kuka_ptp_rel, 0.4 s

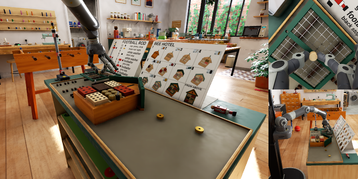R joints -38 72 1 44 -23 64 80, 696 479 83, 17 5 -98, 55 -83 5, 16, tips 0 -21 175, 30 106 170, 0 18 177, -30 107 171. Torso joints 767. Camera 186 -328 309, 67 65 -36, 69 -72 0

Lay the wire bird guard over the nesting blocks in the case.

PTP_REL {A1 0.02, A2 -0.63, A3 -0.02, A4 0.52, A5 0.00, A6 0.12, A7 -0.08}
GRIP(1.4)
SET_thumb({thumb_x 0.0, thumb_y -0.6, thumb_z 1.1})
SET_index({index_x 0.0, index_y -4.5, index_z 2.5})
SET_middle({middle_x 0.0, middle_y 1.8, middle_z 1.2})
SET_ring({ring_x 0.0, ring_y 1.1, ring_z -1.5})
